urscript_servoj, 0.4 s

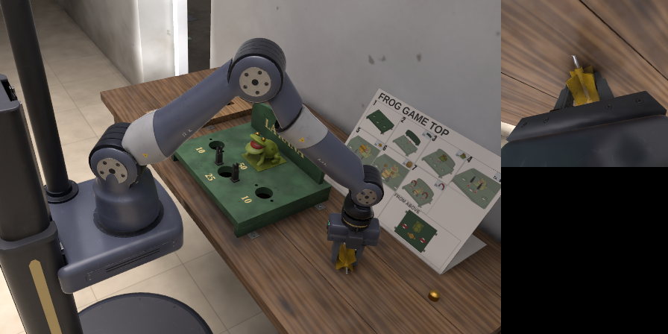R joints 40 55 73 0 52 -91, 459 -342 14, -1 0 -100, 78 -63 0, 40. Torso joints 499. Base. Camera -185 -812 832, 47 65 -60, 83 -55 7
servoj([0.7055, 0.9560, 1.2804, -0.0075, 0.9079, -1.5888])
rq_move(163)
set_torso([0.499])
set_base([0.000, 0.000, 0.0000])

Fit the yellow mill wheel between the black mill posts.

servoj([0.6761, 0.7982, 1.4390, -0.0078, 0.9064, -1.6608])
rq_move(186)
